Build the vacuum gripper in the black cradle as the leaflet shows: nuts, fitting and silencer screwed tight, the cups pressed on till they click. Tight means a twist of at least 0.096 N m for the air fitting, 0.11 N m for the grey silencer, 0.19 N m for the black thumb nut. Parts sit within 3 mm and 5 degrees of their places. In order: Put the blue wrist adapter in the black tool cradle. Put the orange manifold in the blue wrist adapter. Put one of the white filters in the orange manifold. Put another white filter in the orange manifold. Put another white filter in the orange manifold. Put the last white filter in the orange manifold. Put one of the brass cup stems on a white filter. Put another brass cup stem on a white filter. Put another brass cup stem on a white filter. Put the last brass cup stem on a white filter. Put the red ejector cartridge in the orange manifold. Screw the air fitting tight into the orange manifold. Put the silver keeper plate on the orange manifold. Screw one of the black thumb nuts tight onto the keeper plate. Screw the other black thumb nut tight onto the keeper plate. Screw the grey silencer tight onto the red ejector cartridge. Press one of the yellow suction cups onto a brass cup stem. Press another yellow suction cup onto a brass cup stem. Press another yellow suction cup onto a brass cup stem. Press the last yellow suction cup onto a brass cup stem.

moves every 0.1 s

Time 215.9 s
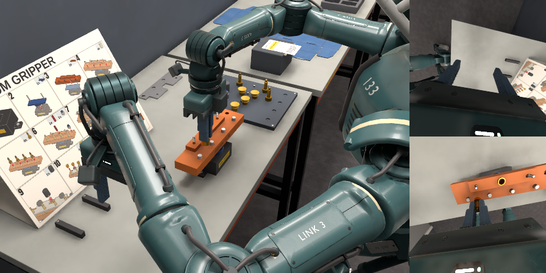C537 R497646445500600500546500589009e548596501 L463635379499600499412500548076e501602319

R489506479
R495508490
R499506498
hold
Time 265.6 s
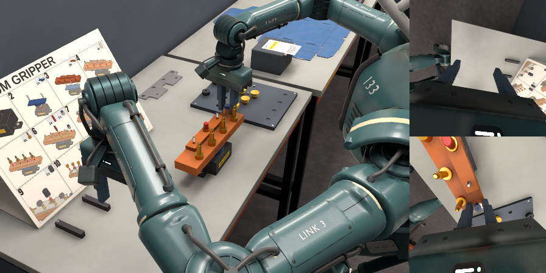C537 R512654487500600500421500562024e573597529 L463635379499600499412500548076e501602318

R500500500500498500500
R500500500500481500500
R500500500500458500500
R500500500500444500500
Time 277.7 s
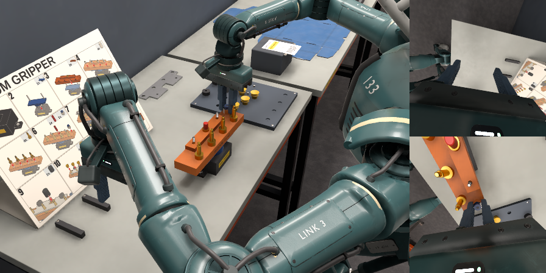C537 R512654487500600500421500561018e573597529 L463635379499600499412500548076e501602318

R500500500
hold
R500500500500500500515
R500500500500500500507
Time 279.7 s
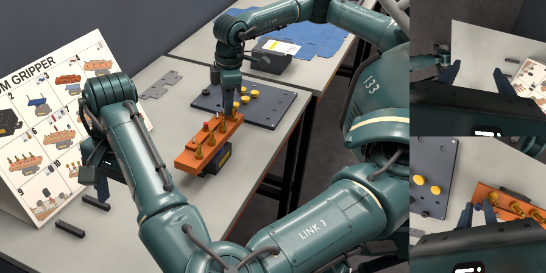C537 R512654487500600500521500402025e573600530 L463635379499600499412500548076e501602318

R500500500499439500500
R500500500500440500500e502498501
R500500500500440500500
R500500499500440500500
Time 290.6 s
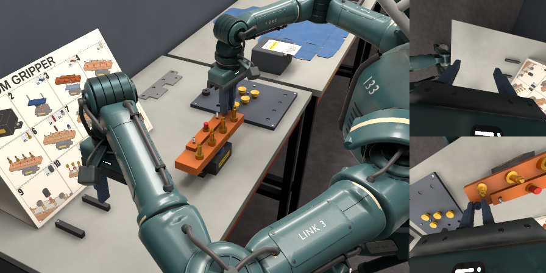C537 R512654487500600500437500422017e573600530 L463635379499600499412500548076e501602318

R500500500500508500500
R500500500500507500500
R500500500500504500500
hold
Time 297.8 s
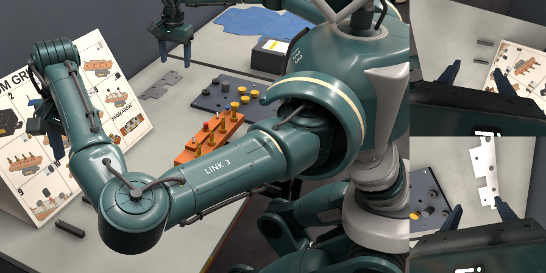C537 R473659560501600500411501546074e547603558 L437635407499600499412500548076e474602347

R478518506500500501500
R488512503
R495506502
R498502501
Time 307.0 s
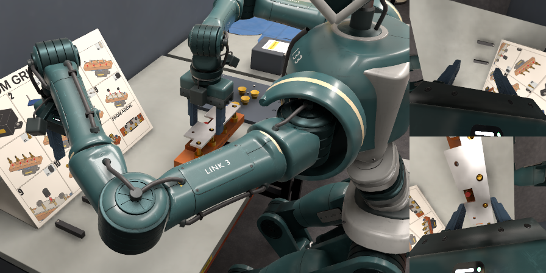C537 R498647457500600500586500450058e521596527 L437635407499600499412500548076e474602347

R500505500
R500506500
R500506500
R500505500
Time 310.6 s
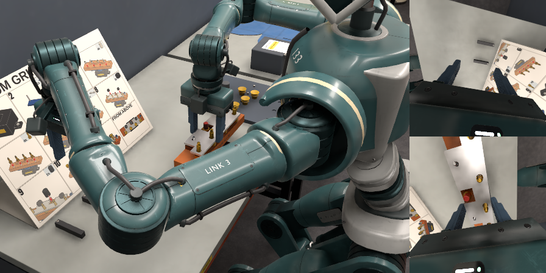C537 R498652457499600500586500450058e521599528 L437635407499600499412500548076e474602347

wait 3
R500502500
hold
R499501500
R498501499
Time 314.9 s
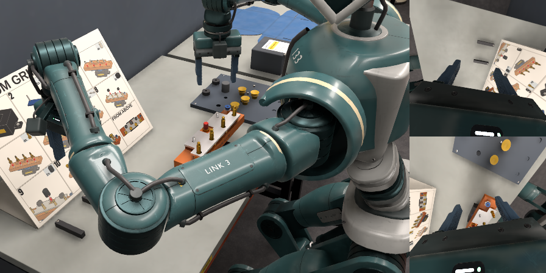C537 R505638498499600500598501520077e546597556 L437635407499600499412500548076e474602347

R509493555500472500500
R509493555500472499500e543497522
R509492555501472500500e543491518
R508491554501473500500e539495514
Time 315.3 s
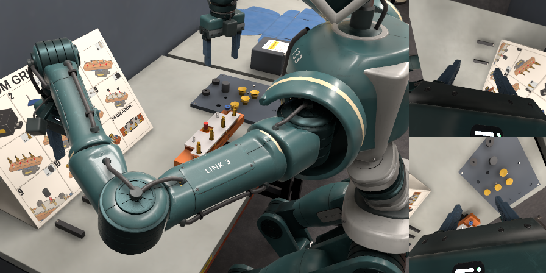C537 R509634521499600500582501557077e564597566 L437635407499600499412500548076e474602347

R508492554500473500500e536502511
R508493553500473499500e531503508
R508494546501476500500e527502506
R506495537501480500500
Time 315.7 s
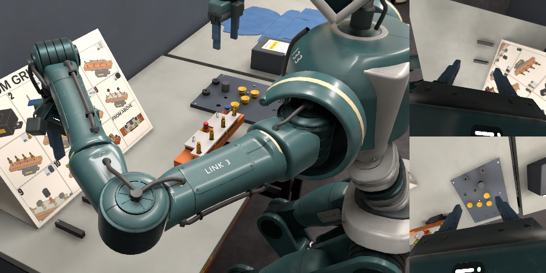C537 R513631541500600500557501582077e578597570 L437635407499600499412500548076e474602347

R504498526501486500500
R503501518501490500500
R502506510
R501509505500498500500
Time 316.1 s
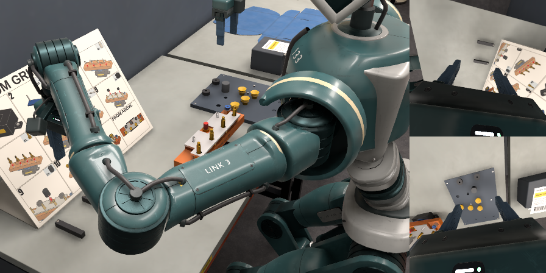C537 R514633548500600500547500588077e582598570 L437635407499600499412500548076e474602347

R500508501
hold
hold
hold
B496501500
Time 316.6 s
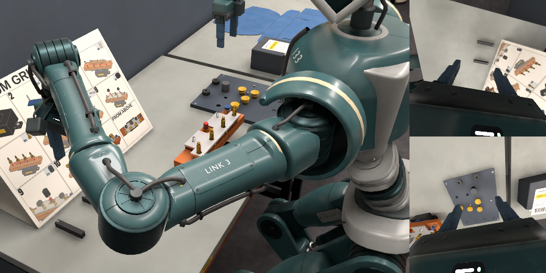C537 R514634548500600500546500589077e582599570 L437635407499600499412500548076e474602347

B486505500
B471510500
B457514501
B448517501
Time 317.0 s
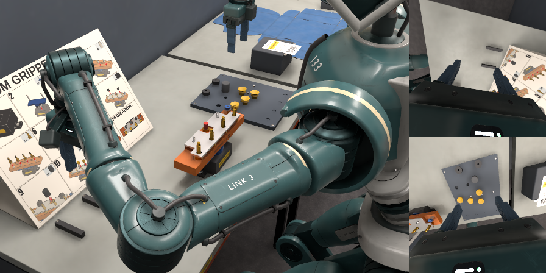C537 R523634538500600500546500589077e590599562 L446635397499600499412500548076e482602339

B445518501
B447518500
B455515500
B467511500
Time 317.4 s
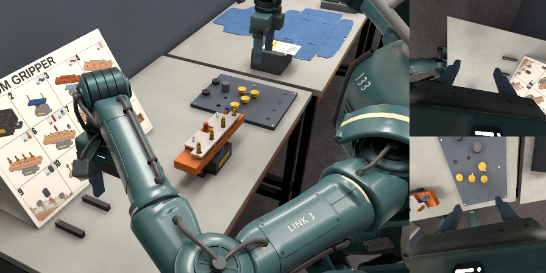C537 R539634522500600500546500589077e606599546 L462635381499600499412499548076e498602322

B482506501
hold
hold
hold
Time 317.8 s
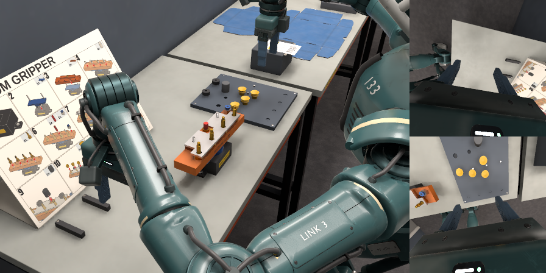C537 R540634520500600500546500589077e609599542 L464635379499600499412500548076e502602318

hold
hold
hold
R499493500
R497489501
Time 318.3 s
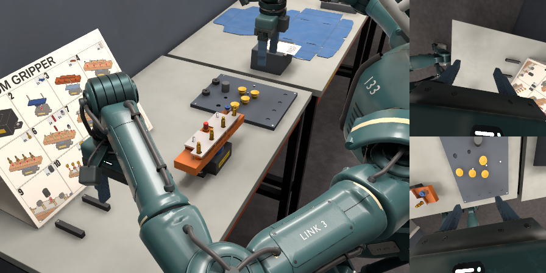C537 R540633520500600500546500589077e608599542 L464635379499600499412500548076e502602318

R489496505
R479509509500500500462
R468522513
R461530516
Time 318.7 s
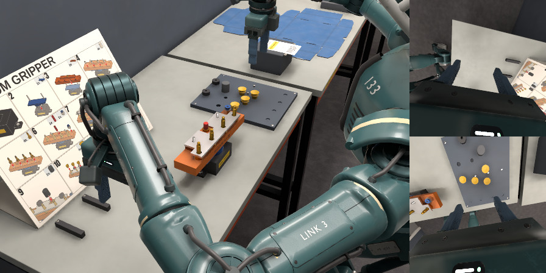C537 R532635523500600500546500589066e602600541 L464635379499600499412500548076e502602318

R457534517
R456535517
R456535517
R457535517
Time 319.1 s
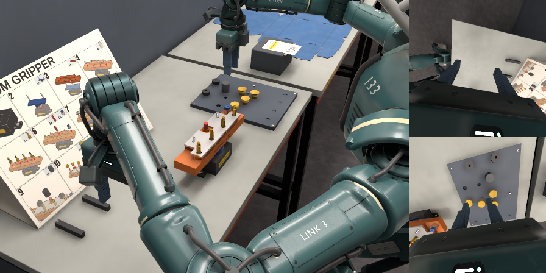C537 R514650531500600499546500589039e588605537 L464635379499600499412500548076e502602318

R460532516
R466528514
R477522510
R487516506
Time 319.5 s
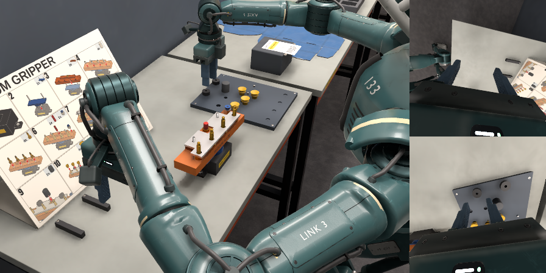C537 R500661536500600499546500589039e574609530 L464635379499600499412500548076e502602318

hold
R499503501
hold
R500500500
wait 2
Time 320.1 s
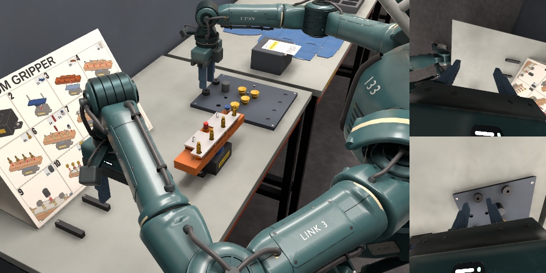C537 R499663537500600500546500589039e573610529 L464635379499600499412500548076e502602318

hold
hold
R499499501
hold
R499500500
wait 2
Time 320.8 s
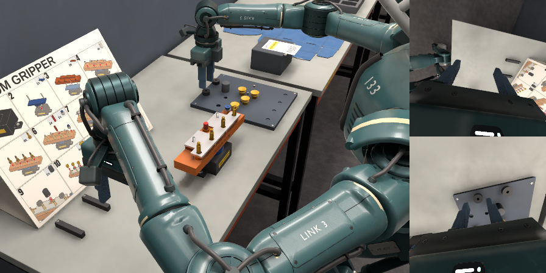C537 R499663537500600500546500589039e573609529 L464635379499600499412500548076e502602318

R499505501
R499510502
R499517501
R500520500
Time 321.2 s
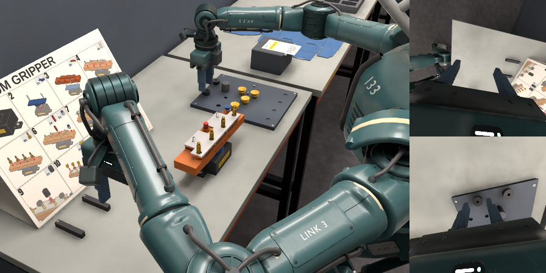C537 R498667538500600500546500589039e573611528 L464635379499600499412500548076e502602318

R500517499
R500511500
R500505500
hold
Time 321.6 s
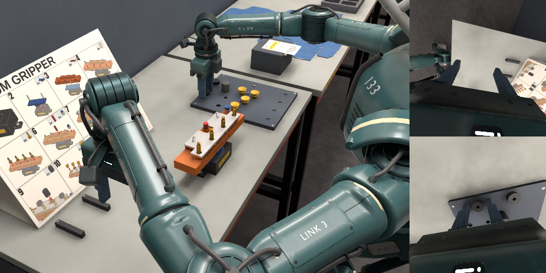C537 R498672538500600500546500589039e572613528 L464635379499600499412500548076e502602318

hold
R500500500500500500461
hold
hold
hold
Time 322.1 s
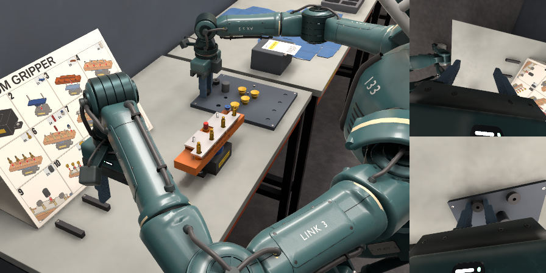C537 R498672538500600500546500589025e572614528 L464635379499600499412500548076e502602318

hold
hold
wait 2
R500492499
R500484498
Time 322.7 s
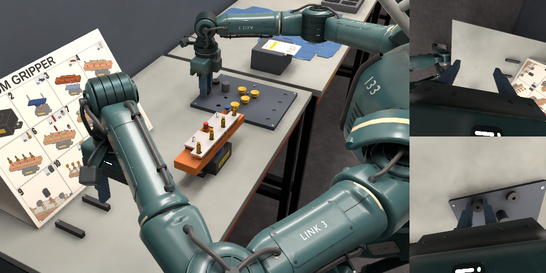C537 R498670537500600500546500589024e573613528 L464635379499600499412500548076e502602318

R499480491500498500500
R498483481500494499500
R497484467500489499500
R497484455500485500500
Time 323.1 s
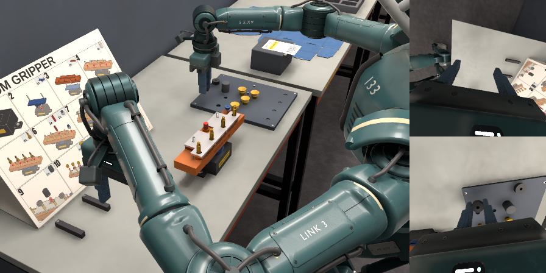C537 R497663527500600500536500593024e572610528 L464635379499600499412500548076e502602318

R496483449500484500500
R496483447499483500500
R495483446499483500500
R496483445500483500500
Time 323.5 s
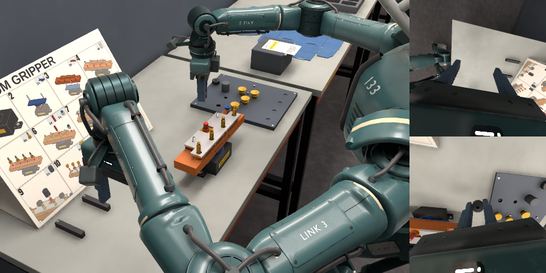C537 R495656505500600500512500599024e568608525 L464635379499600499412500548076e502602318

R495483445500483500500
R496484446499483499500
R496483446499482499500
R496483448500482500500
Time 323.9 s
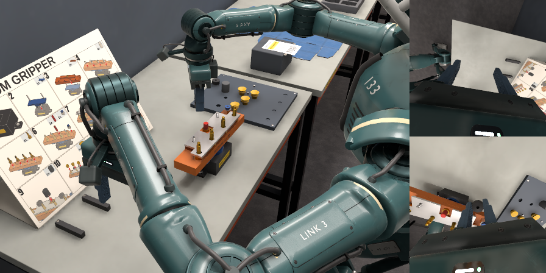C537 R494649482501600500486500599024e560604518 L464635379499600499412500548076e502602318

R496486455500486500500
R497489462499489500500
R497493464499489500500
R497496461500488500500
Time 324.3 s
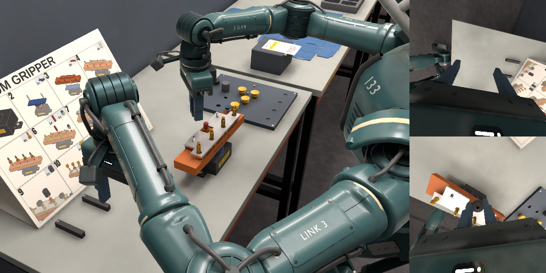C537 R492645466501600500469501595024e553602509 L464635379499600499412500548076e502602318

R497499459500487500500
R497500461500487501500
R497504473500491501500
R499508486500496500500
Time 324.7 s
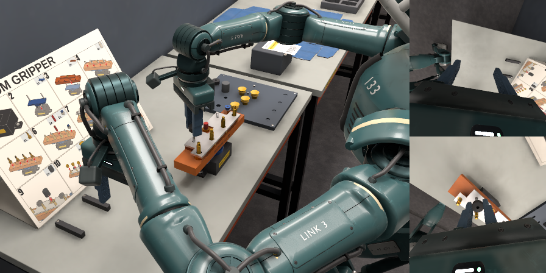C537 R491646452500600500455500589024e548601499 L464635379499600499412500548076e502602318

R500507496
hold
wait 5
R499501500
hold
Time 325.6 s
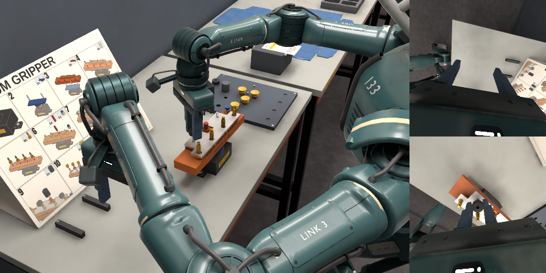C537 R491647451500600500455500589024e547602499 L464635379499600499412500548076e502602318

R499503501
R500505501
R500506500
R500505500
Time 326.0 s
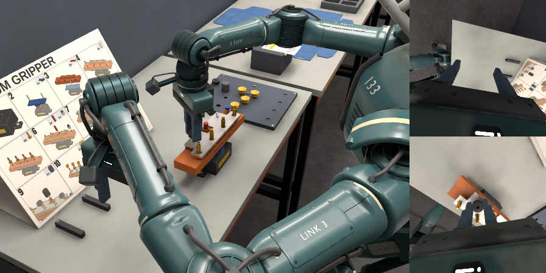C537 R491649452500600500455500589024e547603499 L464635379499600499412500548076e502602318

R500505500
R500506500
R500505500
hold
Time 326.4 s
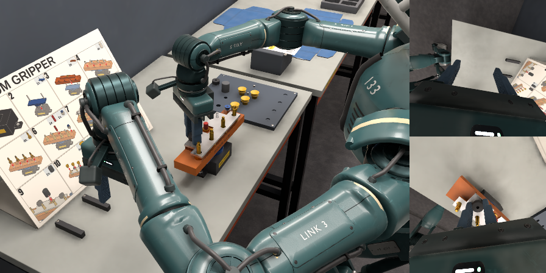C537 R491651452500600500455500589024e547604499 L464635379499600499412500548076e502602318

hold
hold
R500502500500504500500
R500502500500524500500
R500502500500547500500
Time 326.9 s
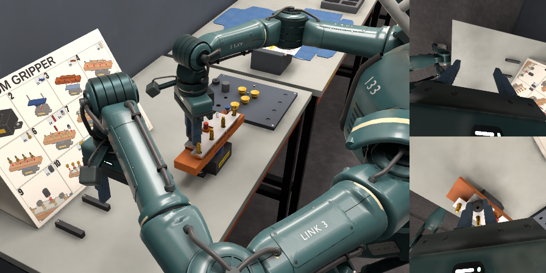C537 R491651452500600500467500594024e547604499 L464635379499600499412500548076e502602318

R500502500500559500500
R500502500500562500500
R500502500500562500500
R500502500500562500500
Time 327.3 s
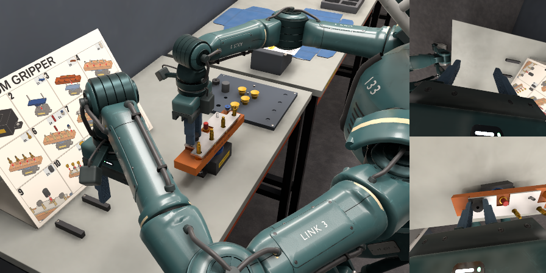C537 R491651452500600500550500587024e548604499 L464635379499600499412500548076e502602318

R500502500500562500500
R499502500500562499500
R499502499500562499500
R500502499501562500500
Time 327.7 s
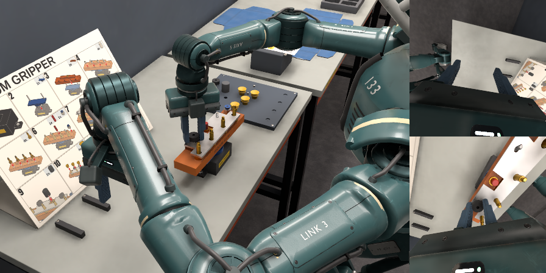C537 R491651452501600500599500516024e547605499 L464635379499600499412500548076e502602318

R500502500500562500500
R500502500500562500500
R499502500500562500500
R499502500500562500500
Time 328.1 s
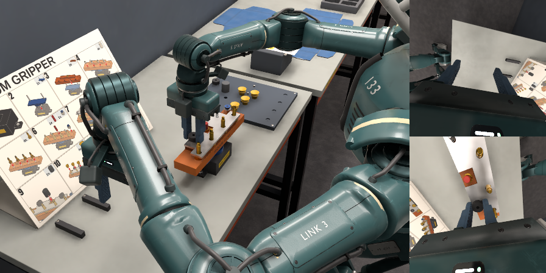C537 R491651452500600500575500434024e547605499 L464635379499600499412500548076e502602318

R499502500500562500500
R499502500500562500500
R499502500500562500500
R499502500500562500500
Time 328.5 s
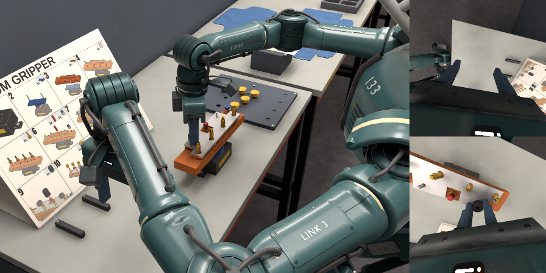C537 R491651452500600500497500400024e547606499 L464635379499600499412500548076e502602318

R499502500500563500500
R499502500500563500500
R499502500500562500500
R499502500499562500500
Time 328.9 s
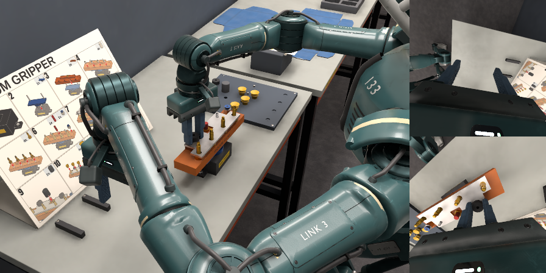C537 R491651452500600501420501440024e547606499 L464635379499600499412500548076e502602318

R499502500499562500500
R499503500500562500500
R499503500500562500500
R499502500500558500500e500507499
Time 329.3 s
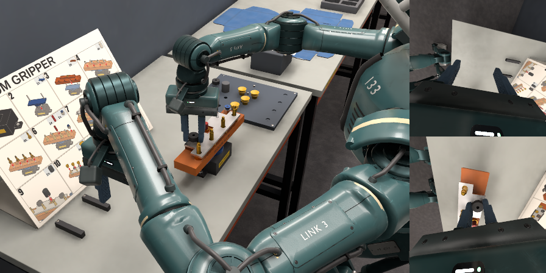C537 R491651452500600500403500524024e547607499 L464635379499600499412500548076e502602318

R499502500500538500500
hold
R500502500500503500500
hold
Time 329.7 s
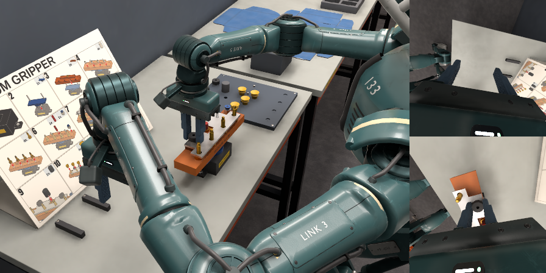C537 R491651452500600500416500554024e547608498 L464635379499600499412500548076e502602318

hold
R500500500
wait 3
R500500500500500500515
R500500500500500500507
hold
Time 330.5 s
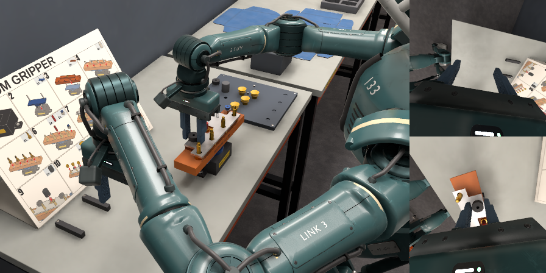C537 R491651452500600500416500554033e547608499 L464635379499600499412500548076e502602318

hold
R500500500500498500500
R499501500500481500500
R499502500500457500500
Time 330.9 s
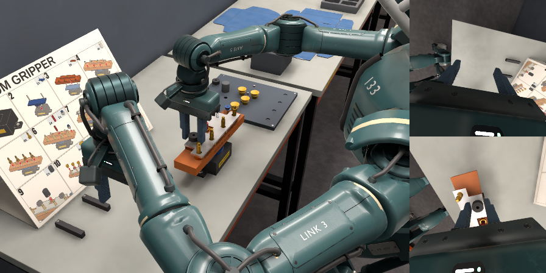C537 R491651452500600500411500545031e547608498 L464635379499600499412500548076e502602318

R499502500499443500500
R500500501499439500500
R500500501500439500500
R500500500500439500500
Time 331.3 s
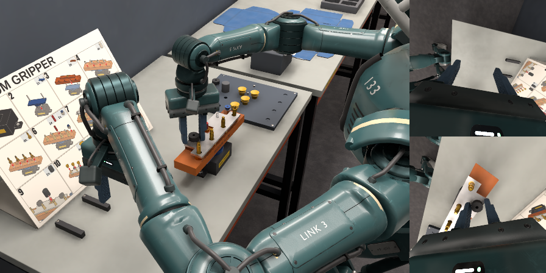C537 R490651452500600500407500463031e547607499 L464635379499600499412500548076e502602318

R500500499500439500500
R500500500500438501500
R500500500499438501500
R500500501499439500500
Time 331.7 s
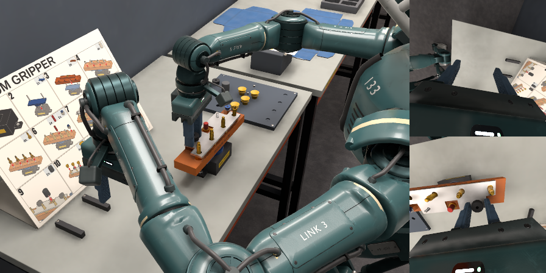C537 R490651452500600500470500405031e547606499 L464635379499600499412500548076e502602318

R500499500500439500500
R500499500500439500500
R500500500500438500500
R500500500500439500500
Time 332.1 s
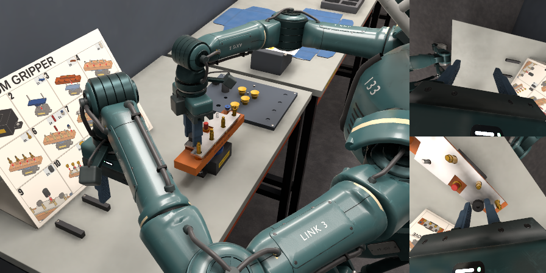C537 R490651452500600500555500416031e547605499 L464635379499600499412500548076e502602318

R500500500499439500500
R500500500499439500500
R500500500500439500500
R500500500500438500500
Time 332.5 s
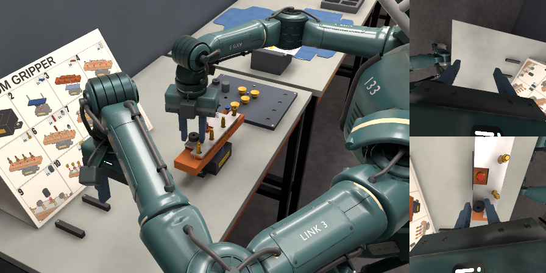C537 R490651452501600500599499489031e547604499 L464635379499600499412500548076e502602318

R500499500499438500500
R500499500499439500500
R500500500499439500500
R500500500500439500500
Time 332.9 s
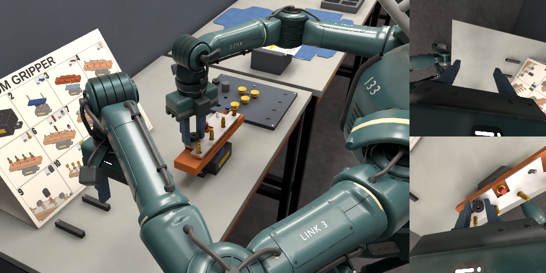C537 R491651452501600500571500570031e547603499 L464635379499600499412500548076e502602318

R500500500500439500500
R500500500500438500500
R500500500499438500500
R500500500499440500489
